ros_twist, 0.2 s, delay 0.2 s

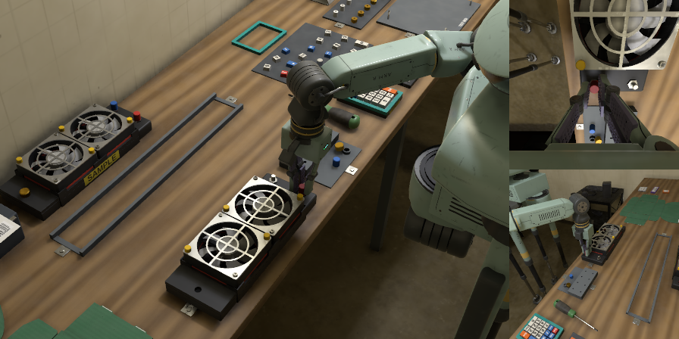R 528 -42 61, 0 0 -100, 100 6 0, 14. Base. Camera 20 813 1025, 43 -59 -68, -80 -60 1

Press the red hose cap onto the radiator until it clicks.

twist: {linear: {x: 0.003, y: -0.003, z: -0.026}, angular: {x: 0.00, y: 0.00, z: 0.00}}
gripper: {position: 0.007}
cmd_vel: {linear: {x: 0.000, y: 0.000}, angular: {z: 0.00}}
